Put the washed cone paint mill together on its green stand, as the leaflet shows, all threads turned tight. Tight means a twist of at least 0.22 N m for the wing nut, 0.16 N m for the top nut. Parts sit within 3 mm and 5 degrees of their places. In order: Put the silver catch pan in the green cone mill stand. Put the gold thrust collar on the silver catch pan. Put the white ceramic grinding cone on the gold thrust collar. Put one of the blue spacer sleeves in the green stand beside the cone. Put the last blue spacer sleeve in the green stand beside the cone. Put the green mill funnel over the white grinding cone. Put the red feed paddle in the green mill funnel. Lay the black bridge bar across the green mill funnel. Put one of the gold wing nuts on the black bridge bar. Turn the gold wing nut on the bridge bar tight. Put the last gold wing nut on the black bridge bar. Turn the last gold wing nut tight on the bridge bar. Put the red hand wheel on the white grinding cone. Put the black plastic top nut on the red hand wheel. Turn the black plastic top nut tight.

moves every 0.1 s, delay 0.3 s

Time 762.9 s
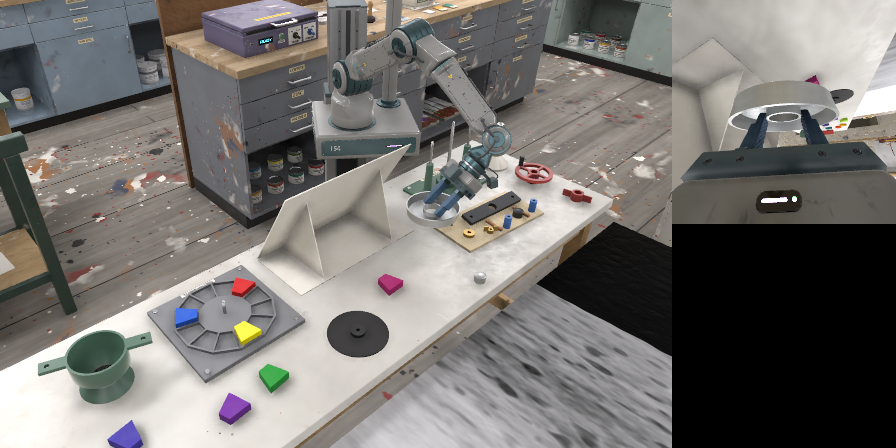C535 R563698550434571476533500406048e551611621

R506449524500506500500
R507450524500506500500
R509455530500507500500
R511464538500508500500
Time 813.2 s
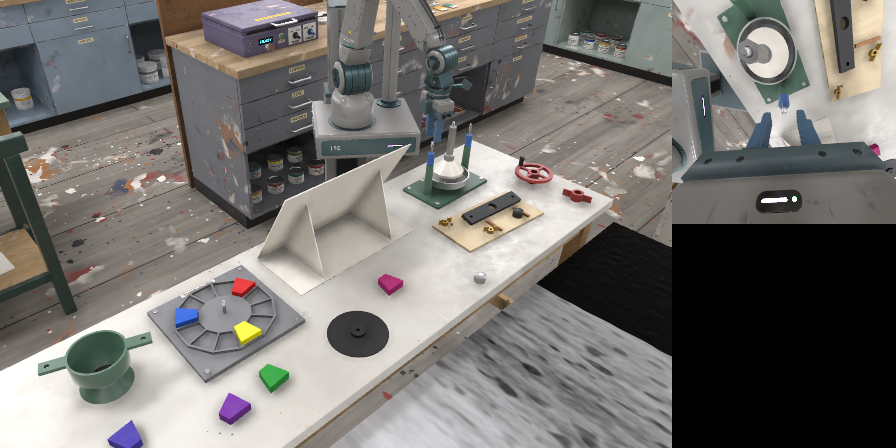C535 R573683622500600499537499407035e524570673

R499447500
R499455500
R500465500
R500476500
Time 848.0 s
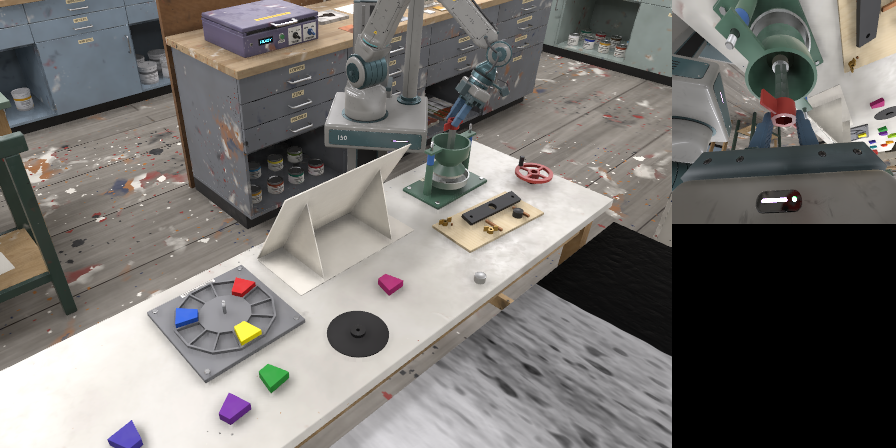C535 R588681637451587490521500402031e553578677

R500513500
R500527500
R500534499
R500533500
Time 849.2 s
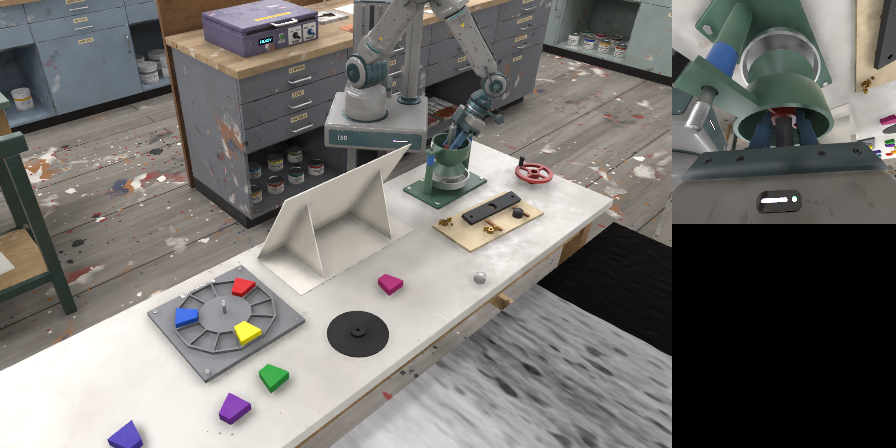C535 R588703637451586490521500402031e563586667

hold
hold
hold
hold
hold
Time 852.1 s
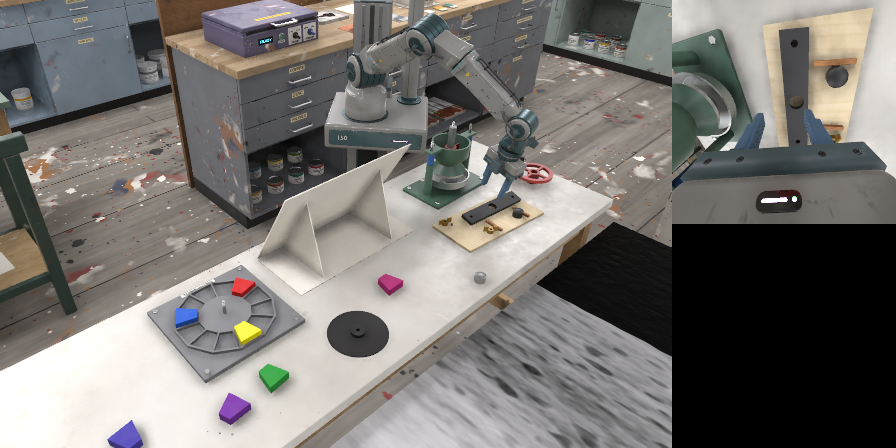C535 R617720601486597518558523422056e564616634

hold
R500500500
hold
hold
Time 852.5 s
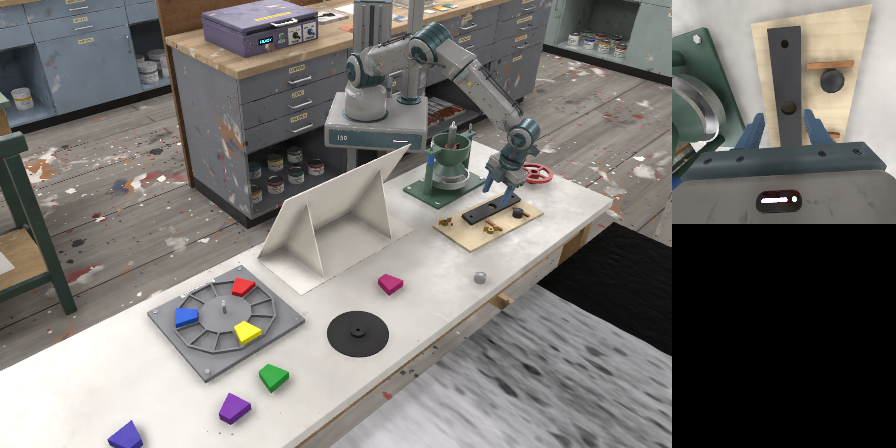C535 R618724599486597518558523422056e565620633

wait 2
R500510501501501499500
R501520501502501499500
R501524501502501499500
R501519501
R500511500
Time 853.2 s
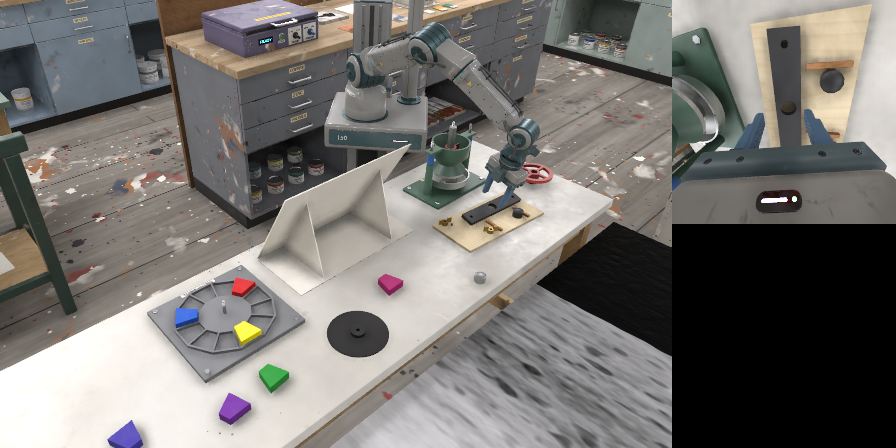C535 R618725600487597518558523422056e565620633

hold
hold
R500501500500500500460
R500501500500500500460
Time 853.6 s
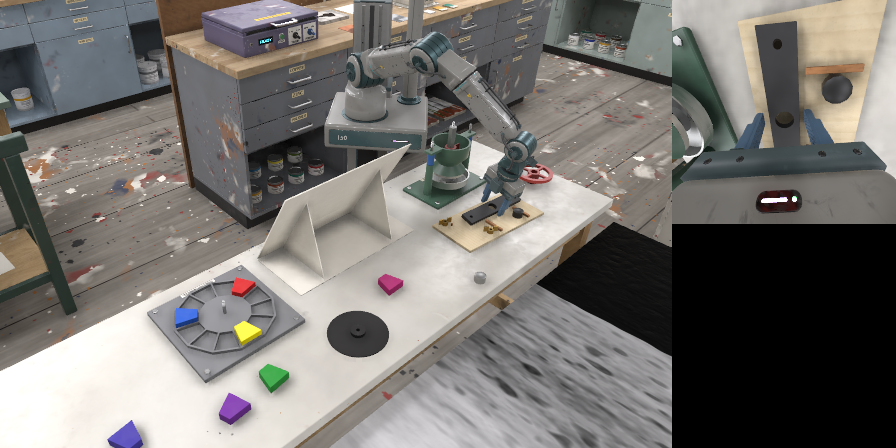C535 R619733600488597520557524421056e566626630

R499501500500500500460
R499501500500500500490
R499501500500500500490
R499501500500500500490
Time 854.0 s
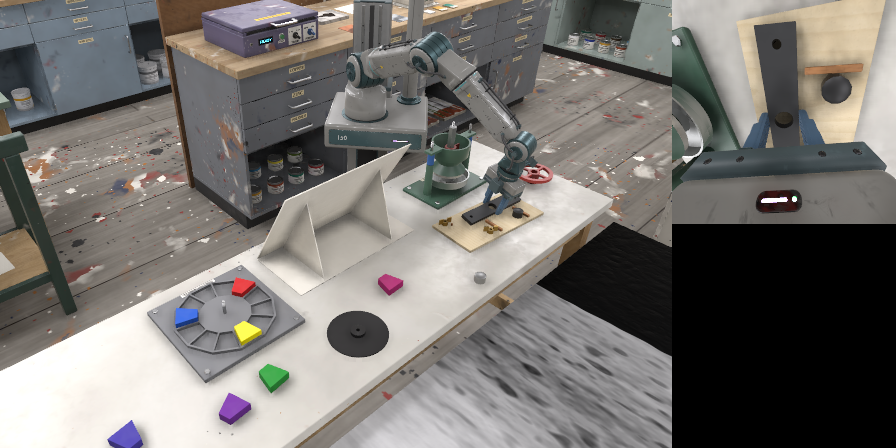C535 R619733600488597520557523421041e566625630

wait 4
R499486501
R497471504
R493456510
R487451516499500499500
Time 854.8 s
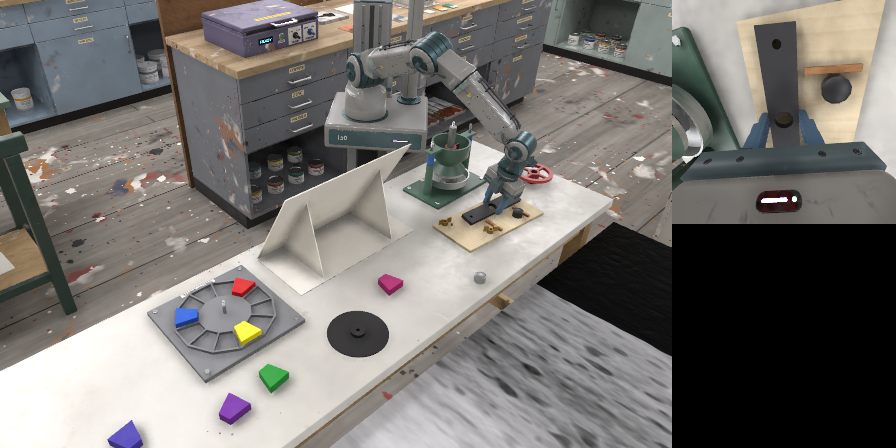C535 R619732600488597520557523421041e566625630

R485449518498499499500
R485449519497498498500
R486450520497498498500
R484450520497498498500
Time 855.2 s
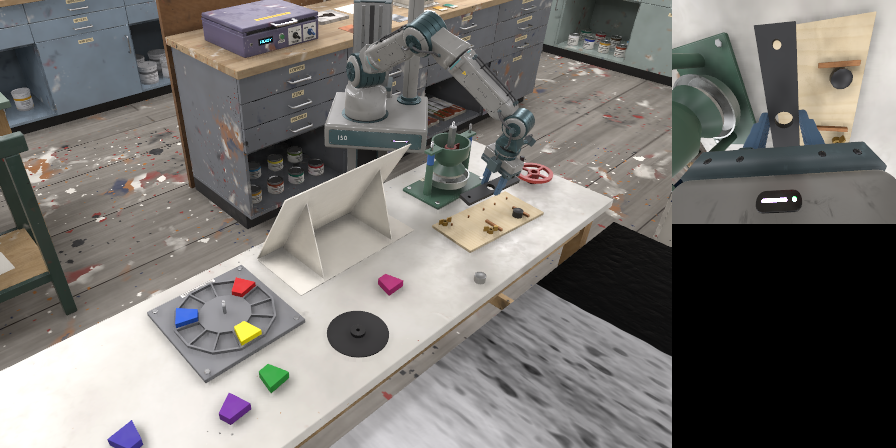C535 R615715604489598519558521421041e561613635

R483452522497498498500
R482454524497498497500
R480456527496497497500
R478459529495497497500
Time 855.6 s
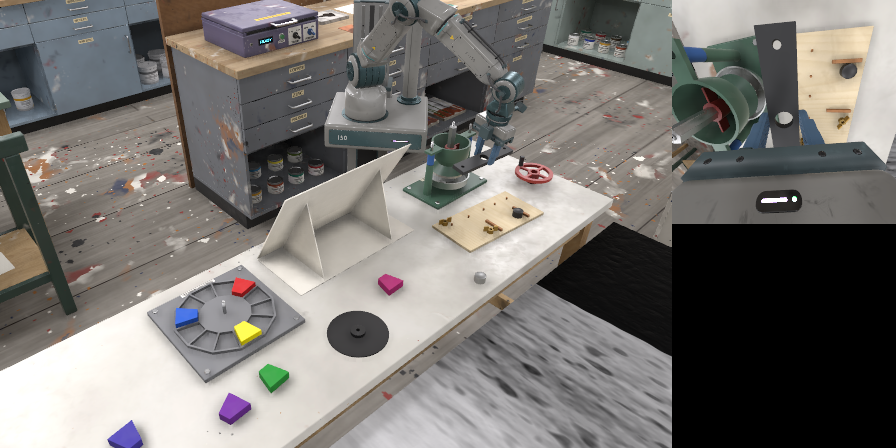C535 R609695612492599513561516422041e552595647

R476465532495497497500
R475473533495497496500
R476489531495497497500
R480503526496498498500
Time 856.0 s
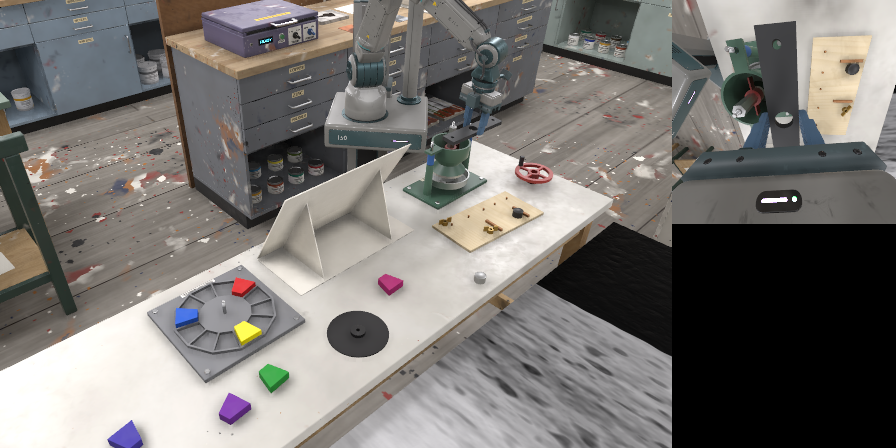C535 R600677624496600506564507424041e541580665

R487508518
R492506510
R496503505
R498501502
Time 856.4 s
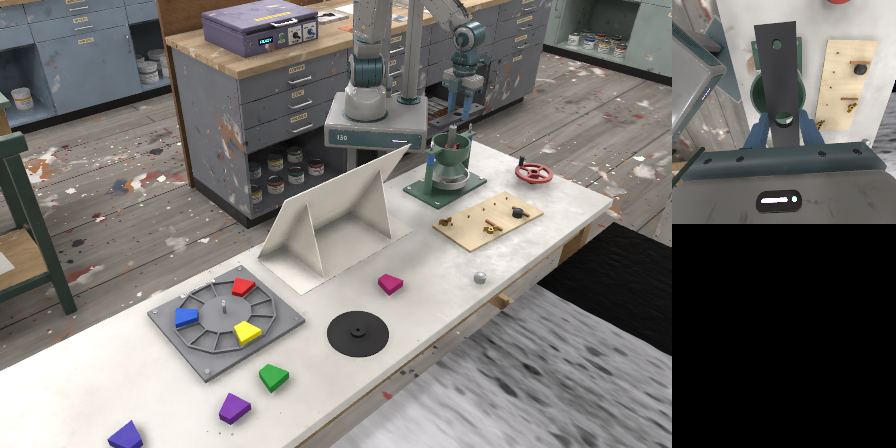C535 R591674635500600500567500426041e534571685

hold
hold
hold
hold
hold
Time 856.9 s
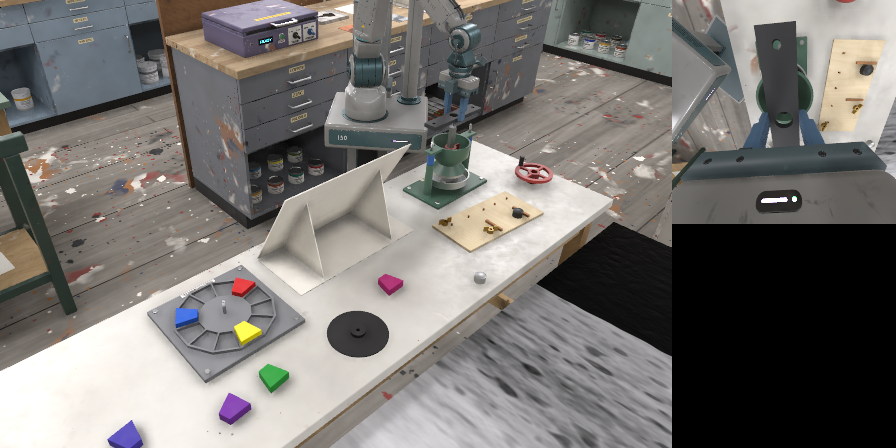C535 R589676637500600500567500426041e534571688

R501504500501500499500
R503510500
R502513500
R501511500
hold
R500501500
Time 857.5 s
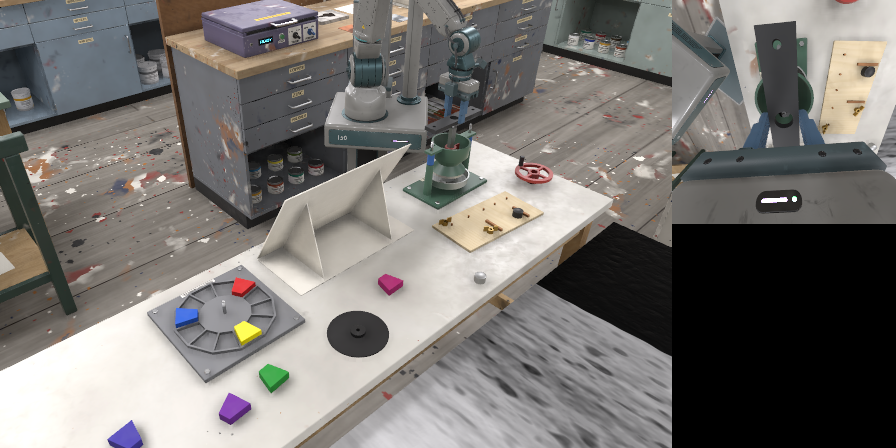C535 R590679637501600501567500425041e534571686

hold
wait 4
R499502500
R498505500
R499506501
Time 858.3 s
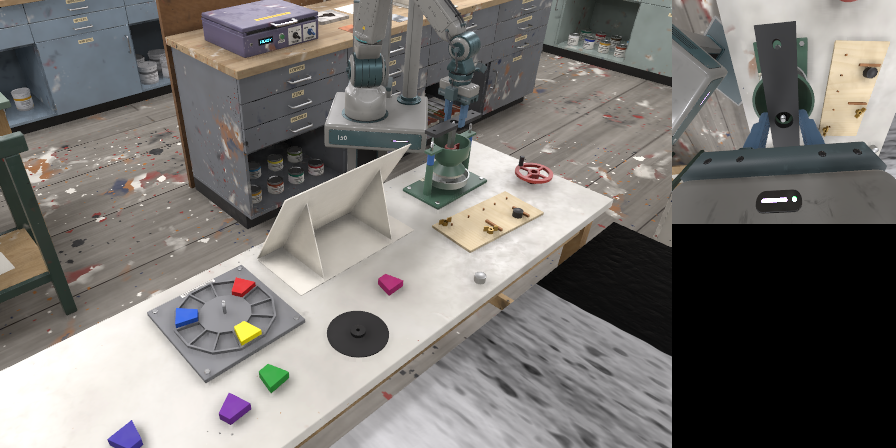C535 R590681637501600501567500426041e534572684

R500505501
R500503500
hold
hold
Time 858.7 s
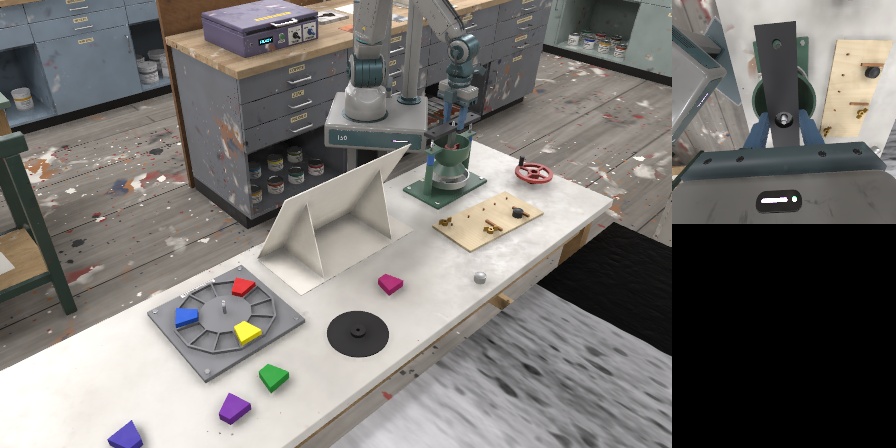C535 R590683637501600501567500426041e535572683

hold
R500502500
R500506500
R500508500
R499507501
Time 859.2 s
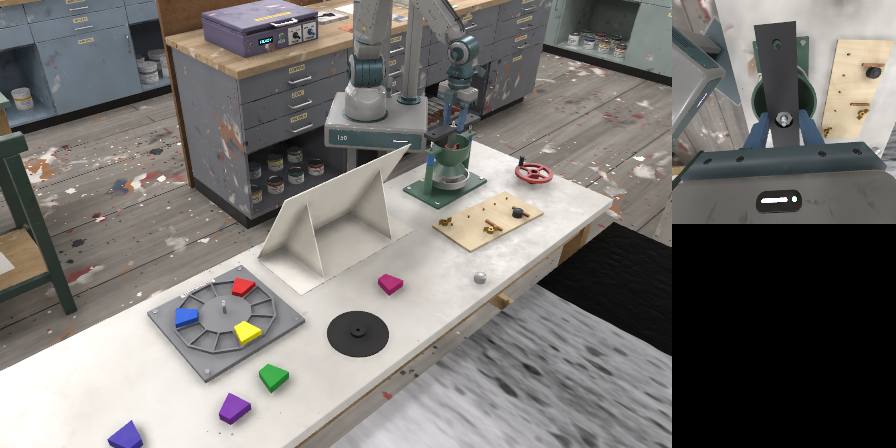C535 R590684637501600501567500426041e535572682

R499507501
R500507500
R500504500
hold
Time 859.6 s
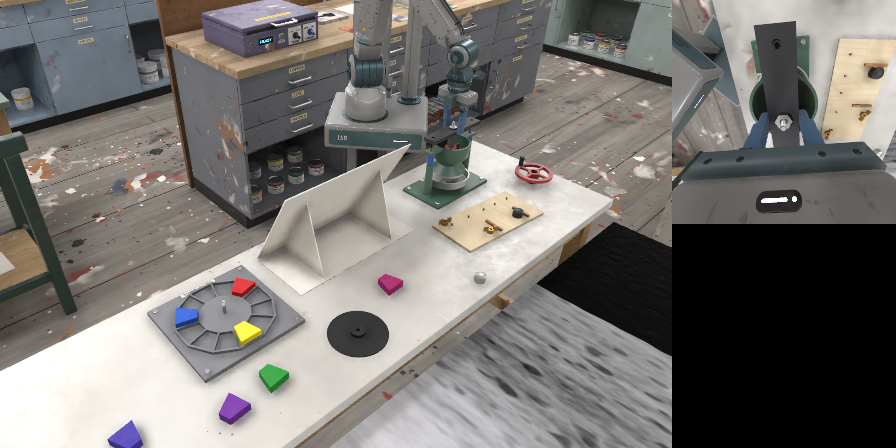C535 R590687637501600501567500425041e535573680

hold
hold
R500503500
R500507500
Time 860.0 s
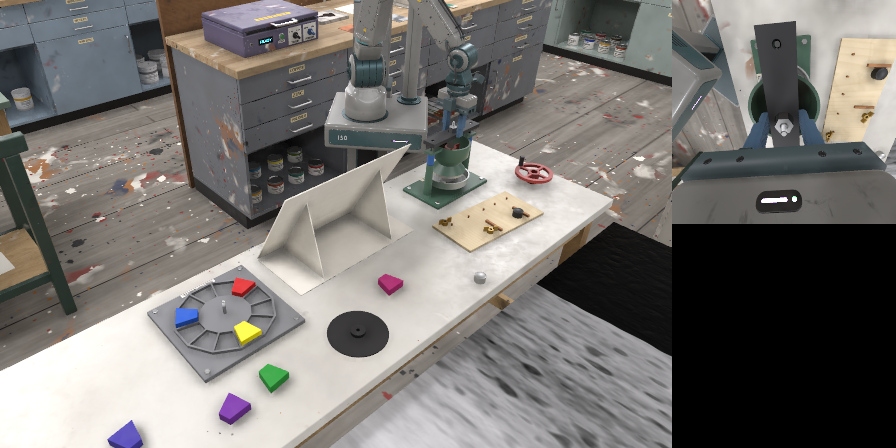C535 R590689638501600501567500426041e536573678

R500509500
R500508500
R500508500
R500507500
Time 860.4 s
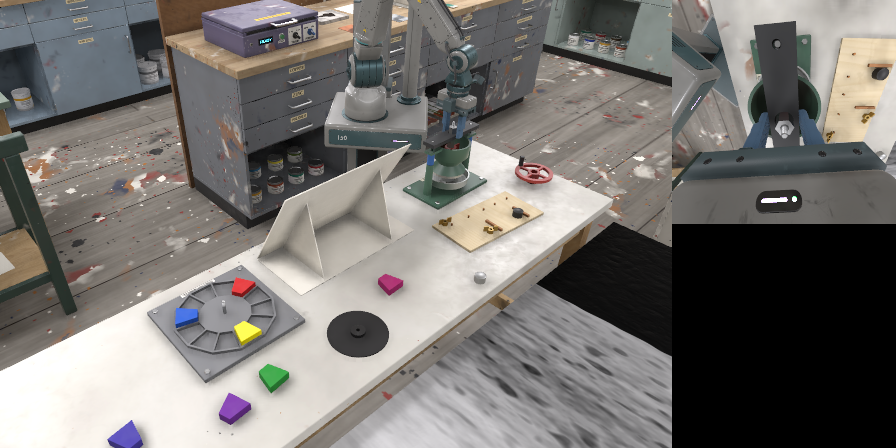C535 R590691638501600501567500425041e536574677

R500504500
R499501500
hold
hold
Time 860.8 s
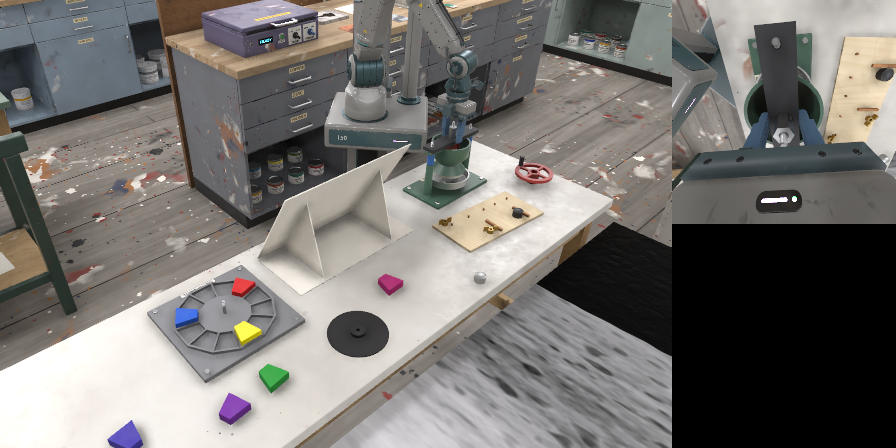C535 R590694637501600501567500425041e537575674

R500501500500500500515
hold
hold
hold
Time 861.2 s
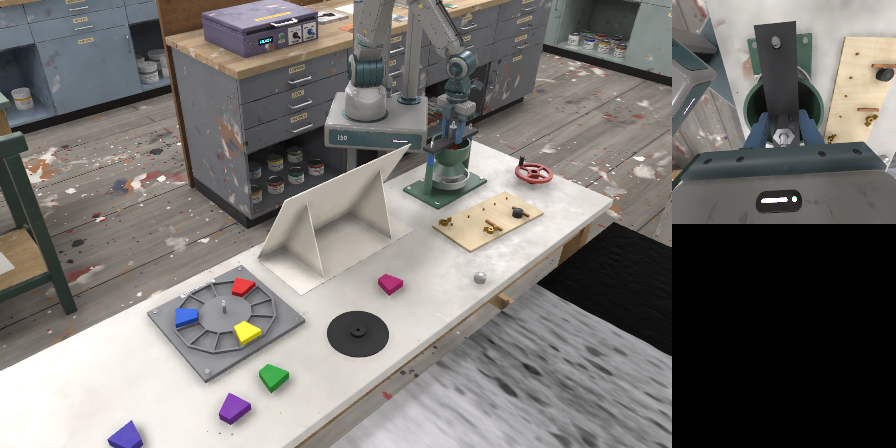C535 R590695637501600501567500425041e537575674

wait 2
R499486500
R499471500
R500455499
R502450494501499500500
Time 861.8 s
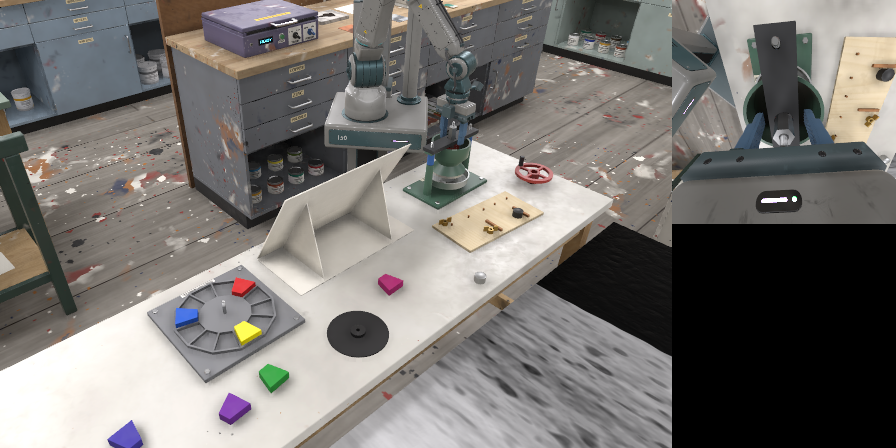C535 R590695637501600501567500425056e537575674

R506456481501495500500
R510469469500490501500
R513491460500486501500
R514511457500482501500
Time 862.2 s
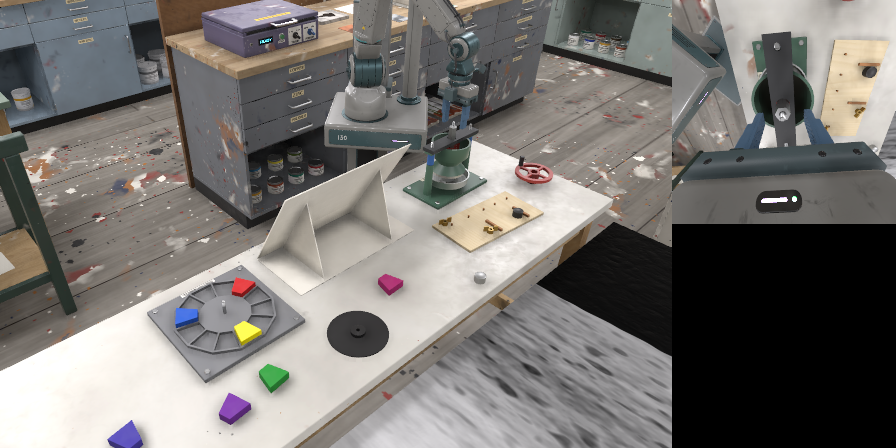C535 R590679636501600501567500426056e534571684

R513527456500481500500
R513534457500481500500
R513538458499481500500
R513540459499481500500
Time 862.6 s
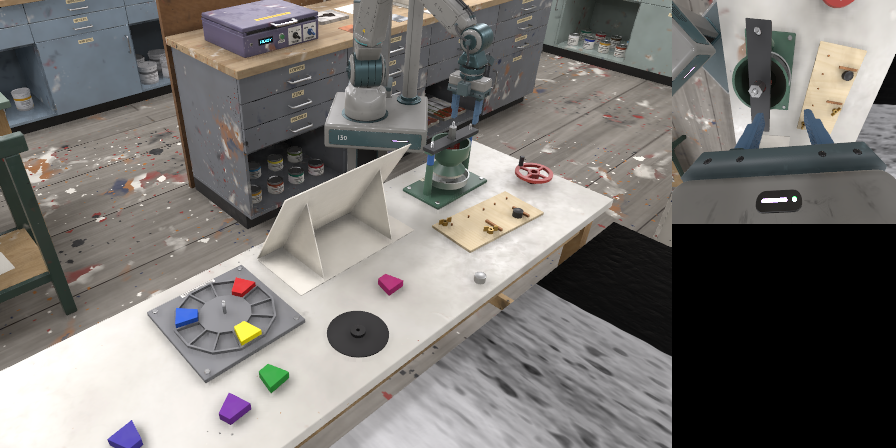C535 R595673622500600501580500440056e535575673

R513540459499481500500
R513540460499481500500
R513541460499482500500
R512542461499482500500
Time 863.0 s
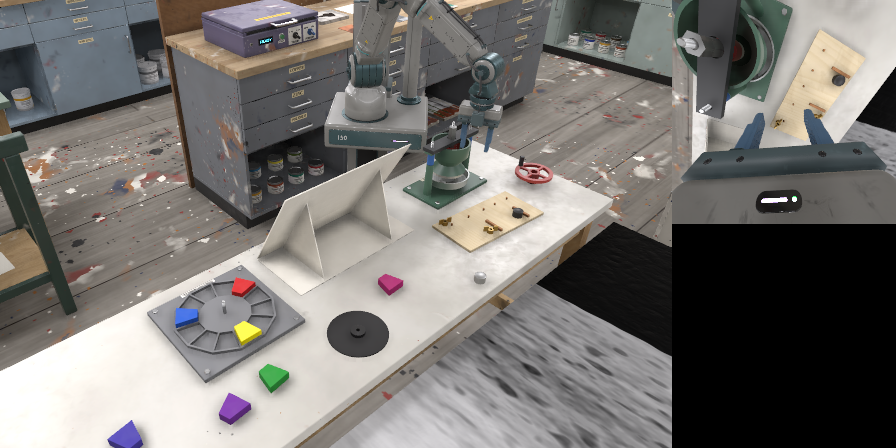C535 R601688604500600501593500464056e539587652

R513543461499482500500
R512542463499483500500
R511536468500487500500
R508528475499491500500
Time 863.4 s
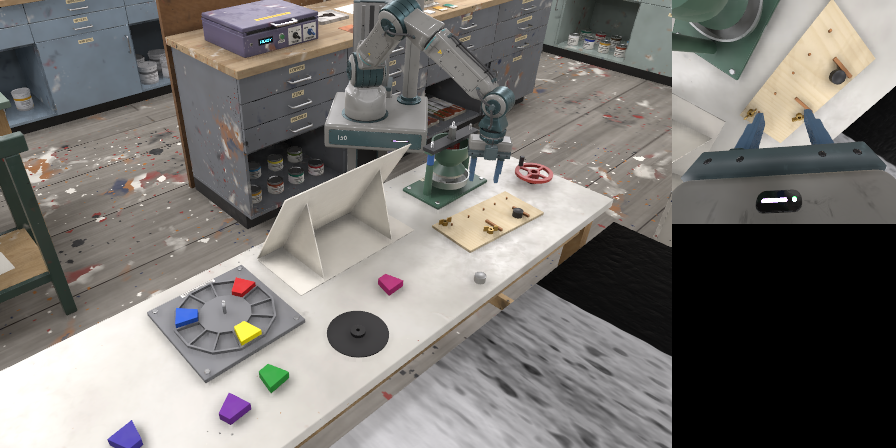C535 R606705588500600501599500489056e545604635

R506520483
R504513490
R502506495
hold
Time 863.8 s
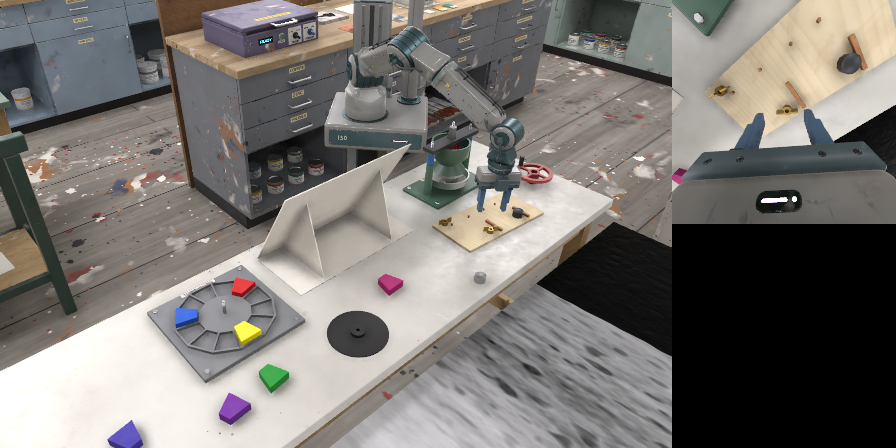C535 R611719574499600501600500509056e550622626

hold
hold
hold
hold
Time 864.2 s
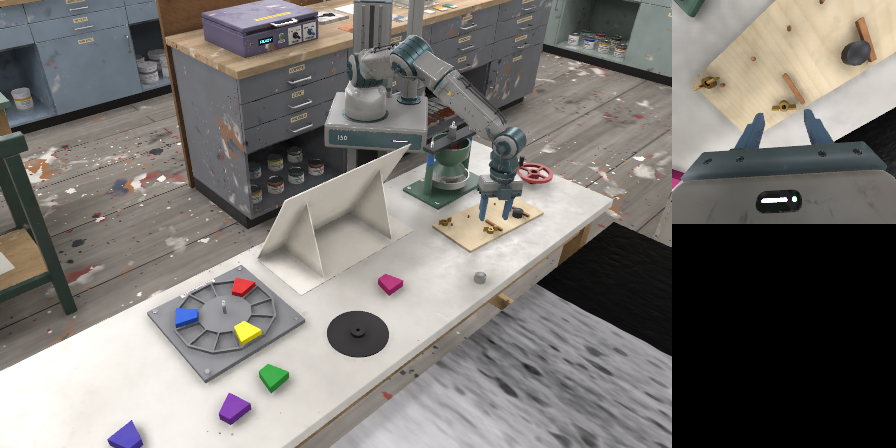C535 R612723572500600500600500510056e552626624

hold
R500510500501500499500
R500519500
R500523500
R500518500
R500511500
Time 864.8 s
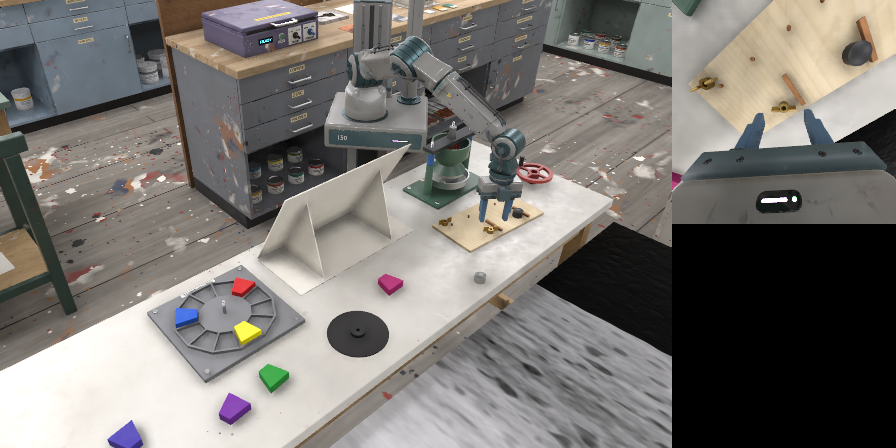C535 R612725572501600500600499509056e552626624

hold
hold
R499500501500500500460
R499500500500500500460
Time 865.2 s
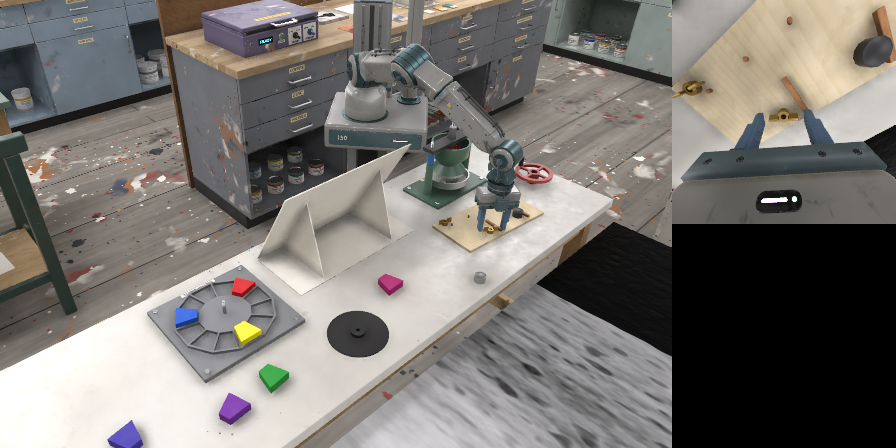C535 R612732571501600501600499509056e553631622

R500500500500500500460
R500500500500500500490
R500500501500500500490
R500500500500500500490
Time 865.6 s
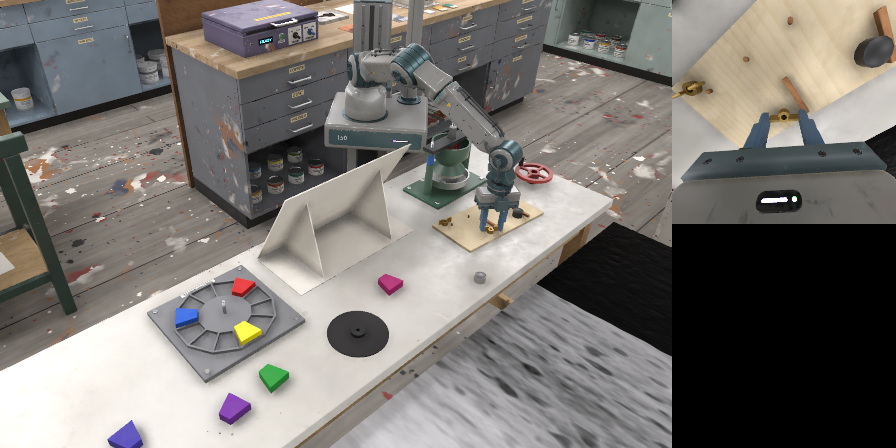C535 R611732571501600500600499509041e553631622

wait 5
R499485503
R499470508500501500500
R499463517499507500500
R499467527500512500500
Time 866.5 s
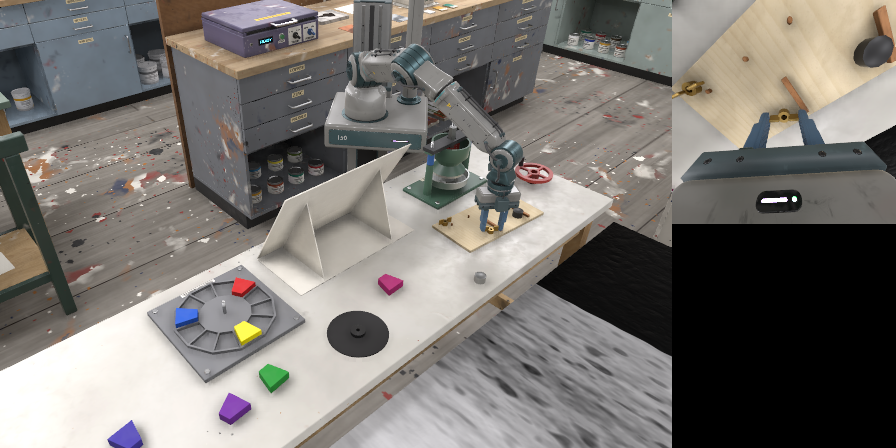C535 R612732572501600501600499509041e553631622

R498471529500516500500
R498473528500518500500
R498474527500519500500
R499475527501519500500
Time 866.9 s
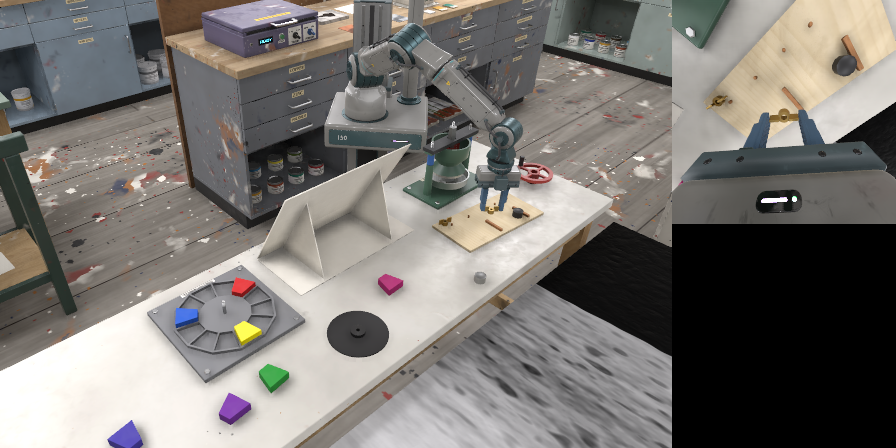C535 R611718580501600500600499498041e550619627

R498476526501519500500
R498476526500519500500
R499476526500519500500
R499476527500519500500
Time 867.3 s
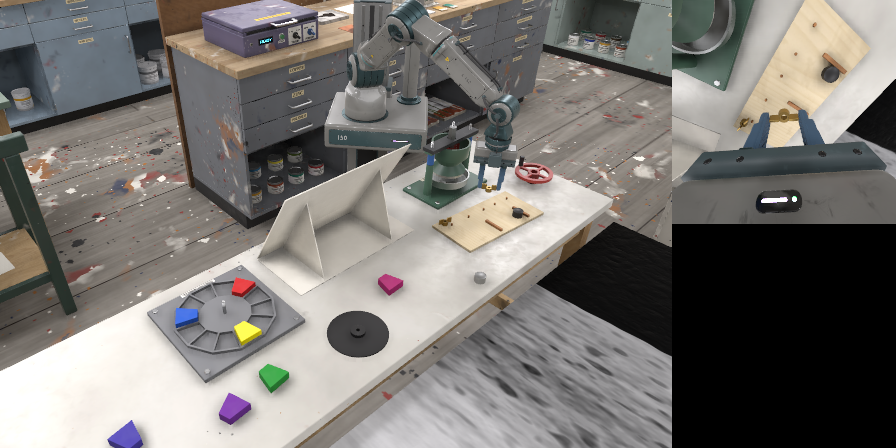C535 R610707591501600500596499471041e549605636

R498477526500519500500
R498478526500519500500
R498478526500518500500
R499478526501518500500
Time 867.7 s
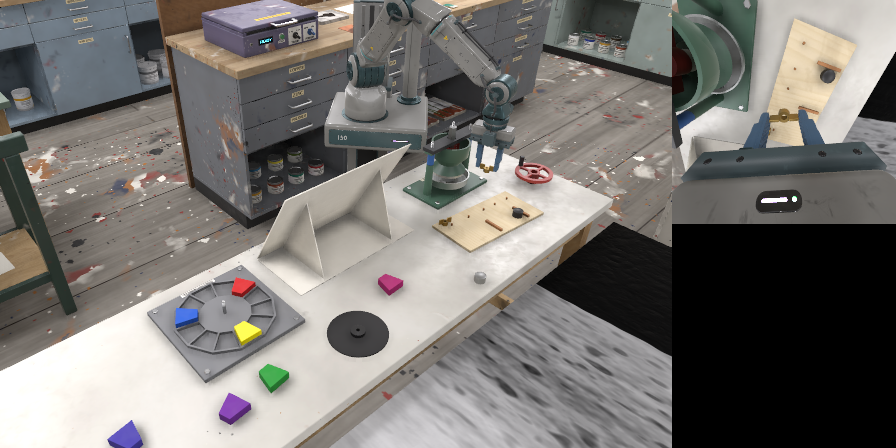C535 R610697602500600500584500446041e548595646

R499479527501519500500
R499481527500519500500
R498485526500519500500
R498489526500519499500
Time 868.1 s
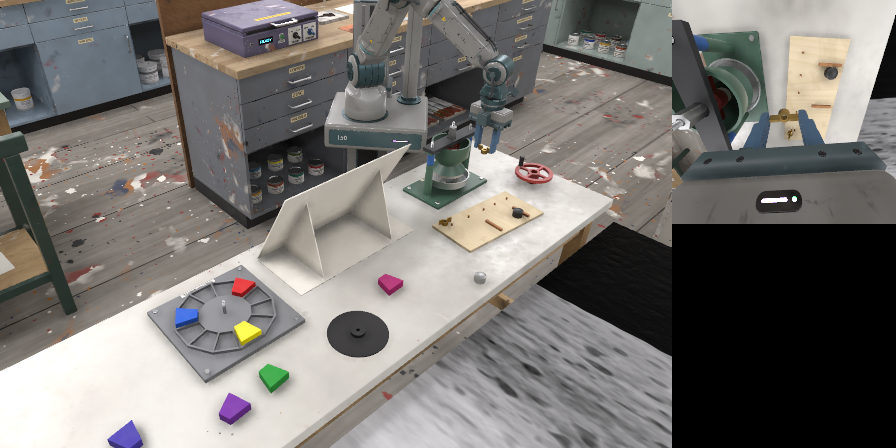C535 R609688613500600500566500425041e547586656

R498493526500519499500
R498494526500518500500
R499495527500518500500
R499496526500519500500
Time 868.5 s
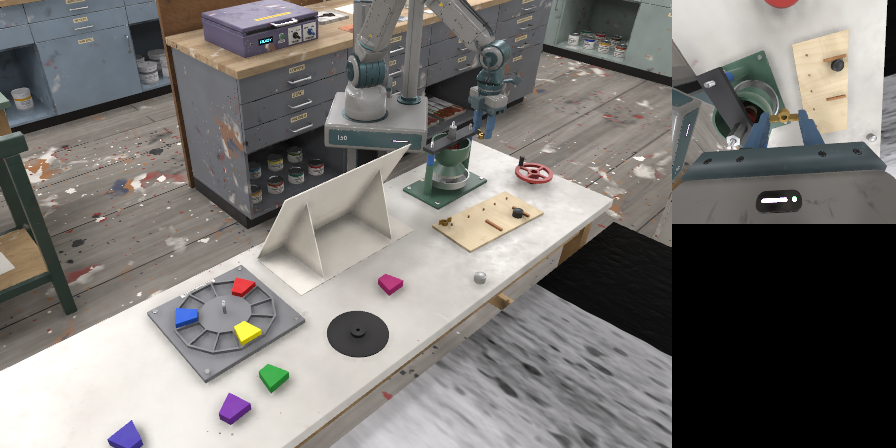C535 R608683624501600500543499410041e546580667

R499496526500519500500
R498496526501519500500
R499497527501519500500
R498499526500518500500
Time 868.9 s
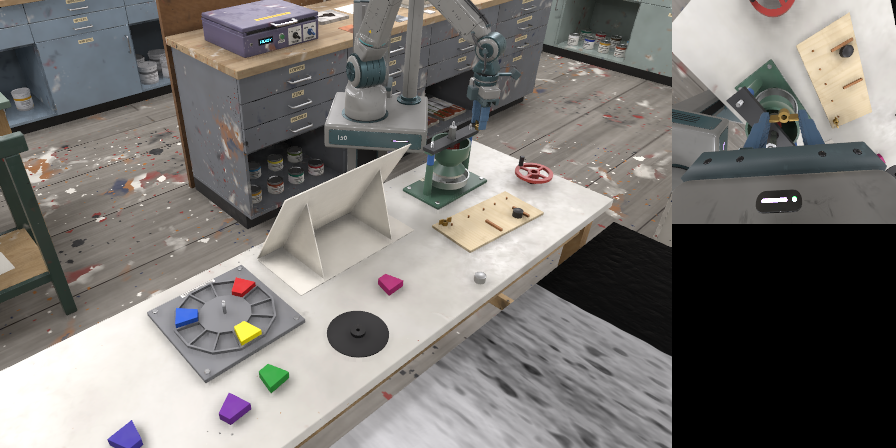C535 R608681635500600499517499401041e545576676

R499502525500515500500
R499504522500511500500
R499505517500506500500
R499505512
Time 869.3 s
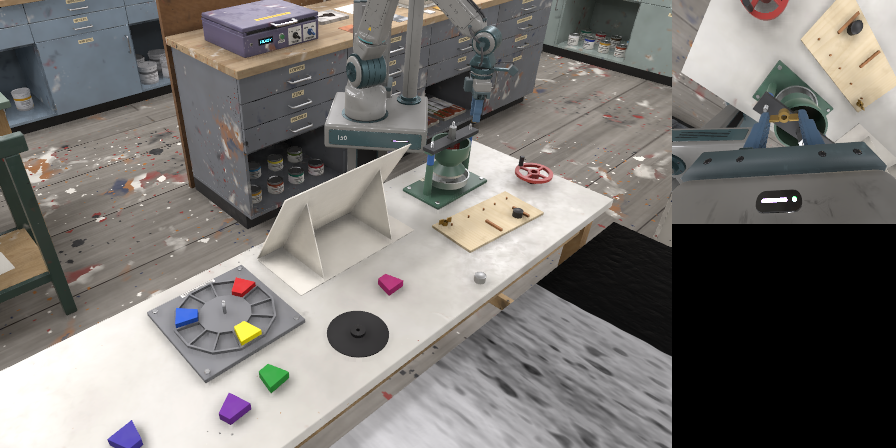C535 R607680646500600499490499400041e543573683

R500504506
R500502502
hold
hold
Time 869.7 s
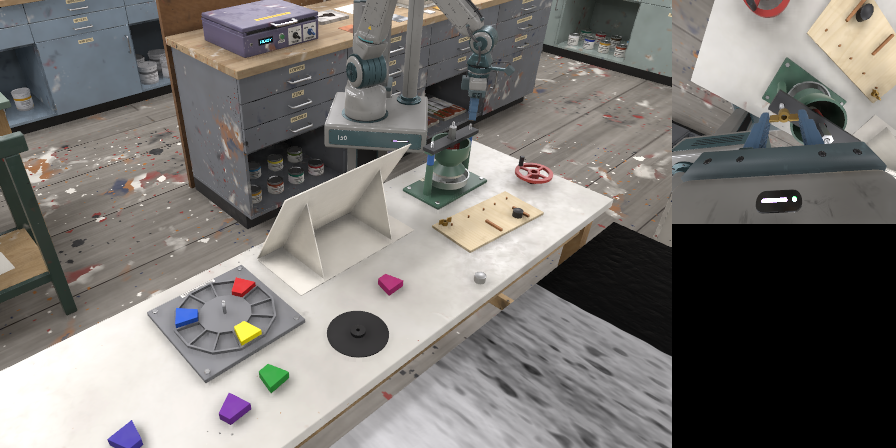C535 R607682652500600500483500402041e543572687

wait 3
R500503500501500499500
R501506500502500499500
R500508500
R501508500501500500500
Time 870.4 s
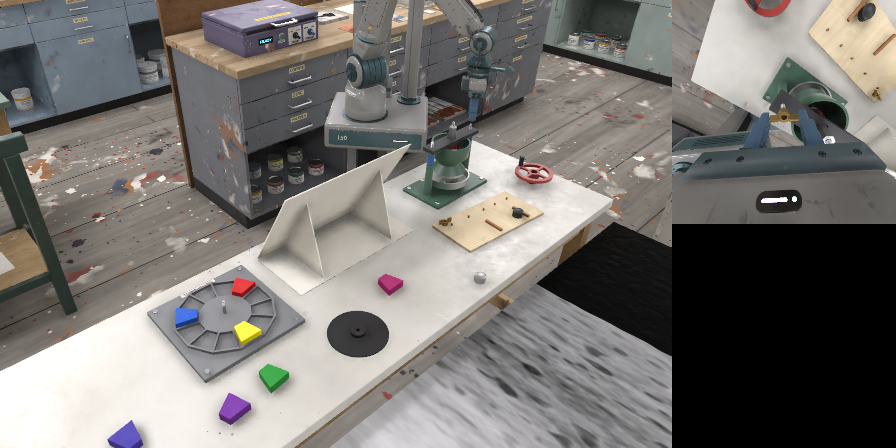C535 R607682652500600500483500401041e543572687

R500507501
R500507500
hold
hold
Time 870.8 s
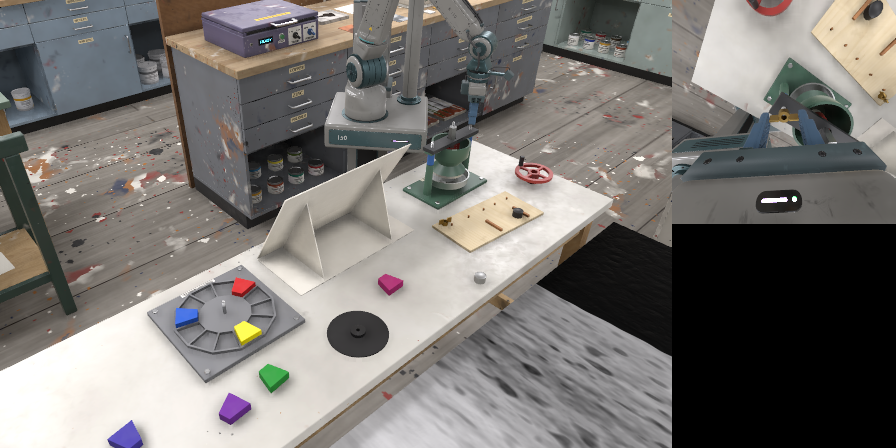C535 R607686653500600502483502402041e544573684

hold
R500503500
R500507500
hold
hold
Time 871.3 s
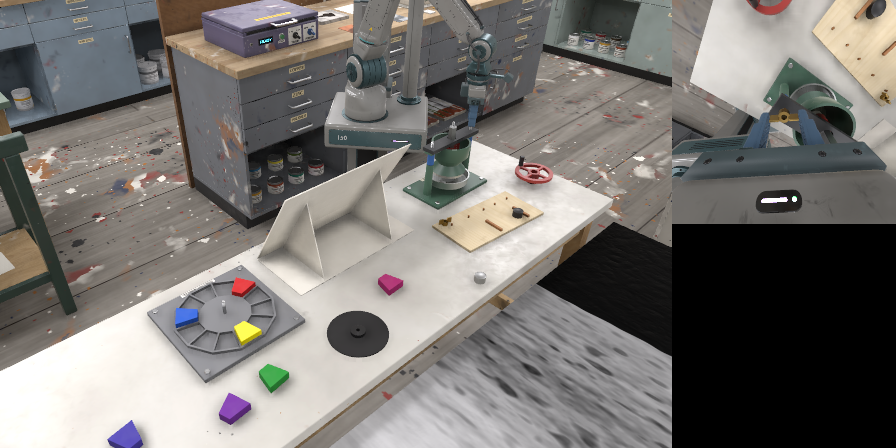C535 R607687653500600502483502402041e545573683

hold
R500501499500522500500
R500501499500545500500
R500501500500556500500
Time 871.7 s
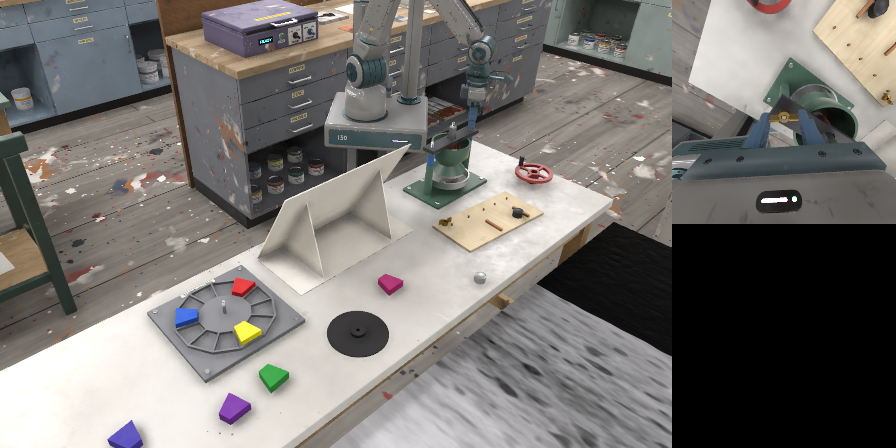C535 R607689653500600502483502402041e546574682

R500501500500557500500
R500501500500557501500
R500501500501557501500
R500501500501557501500
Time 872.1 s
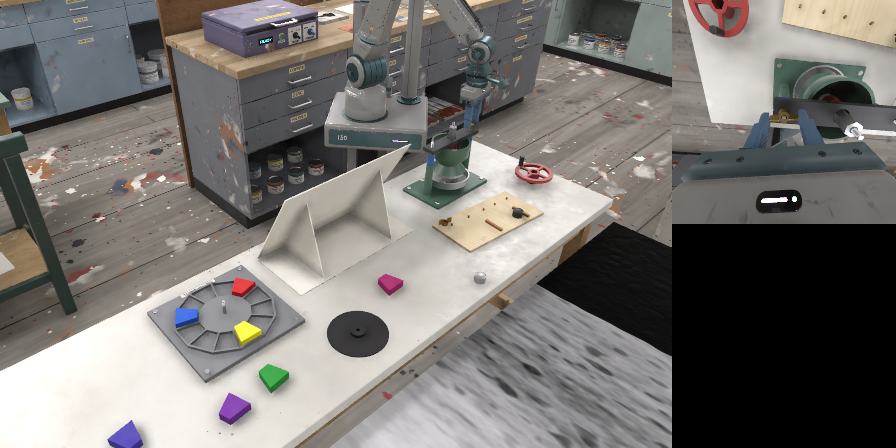C535 R607689653501600502430502429041e547573684

R500501500500553501511
R500501500500534501500
R500501500500514500500
hold
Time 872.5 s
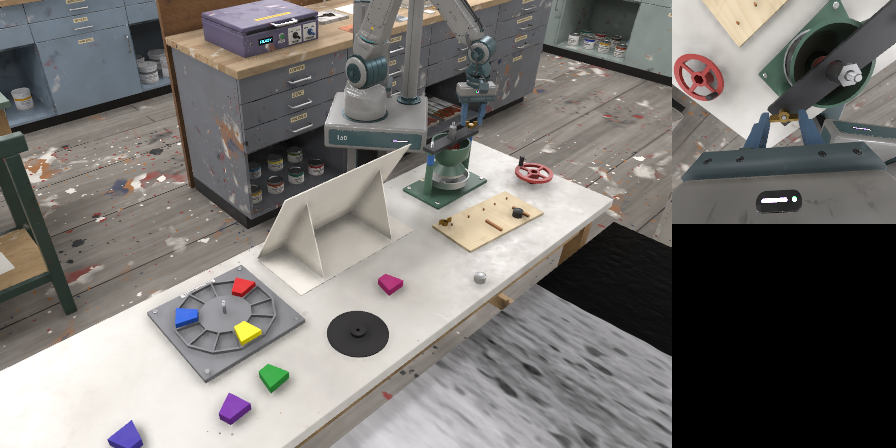C535 R607689653501600502400501502041e548573686

hold
hold
R500499498
R499497491
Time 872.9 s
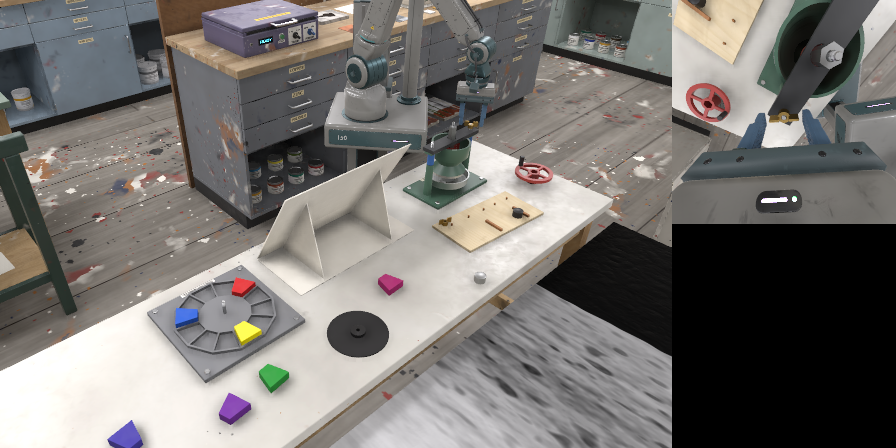C535 R607689653501600502403501523052e548573687

R500496485
R506497487
R512499495500499500500
R509500508500494500500
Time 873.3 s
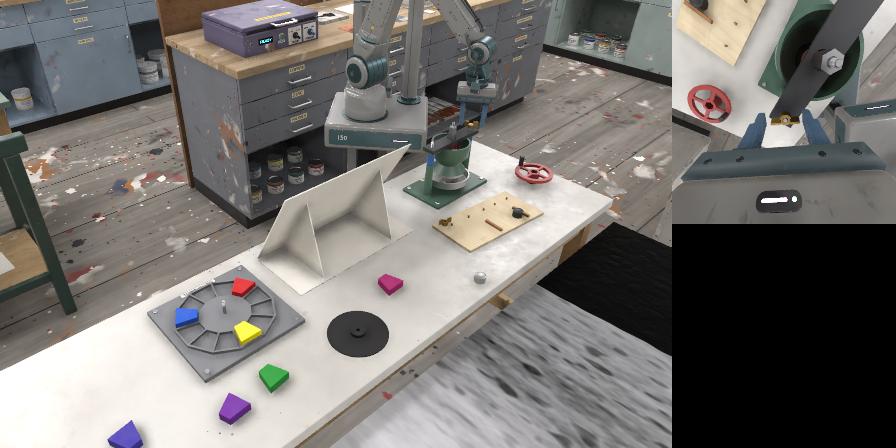C535 R607688650501600502403501523052e549573687

R504500519500488500500
R504499524500485500500
R509499524500485500500
R513499517500485500500
